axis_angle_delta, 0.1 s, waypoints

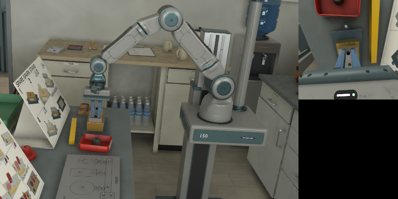R 107 -543 82, 0 -1 -100, 0 -100 1, 15. Base. Camera 1677 -465 734, -94 9 -34, 6 99 9

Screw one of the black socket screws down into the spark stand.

position: 0.0 0.0 0.0; rotation: 0.00 0.01 1.00 53.9
base: 0.0 0.0 0.0
